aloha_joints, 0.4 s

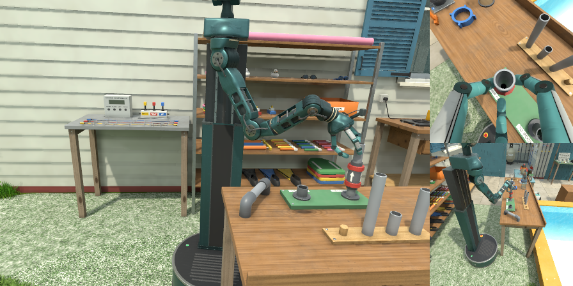R joints -58 27 101 40 -73 112, 324 526 206, 27 54 -80, 56 -76 -32, 40, tips 0 -19 152, 26 15 153, -31 18 152. Torso joints 741. Base. Camera 1332 65 502, -96 -7 -28, -9 100 4
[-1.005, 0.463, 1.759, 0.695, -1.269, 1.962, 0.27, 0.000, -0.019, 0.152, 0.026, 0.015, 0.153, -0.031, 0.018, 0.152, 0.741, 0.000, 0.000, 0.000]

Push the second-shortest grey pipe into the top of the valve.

[-1.003, 0.469, 1.759, 0.693, -1.283, 1.973, 0.28, 0.000, -0.020, 0.152, 0.027, 0.015, 0.153, -0.032, 0.019, 0.152, 0.741, 0.000, 0.000, 0.000]
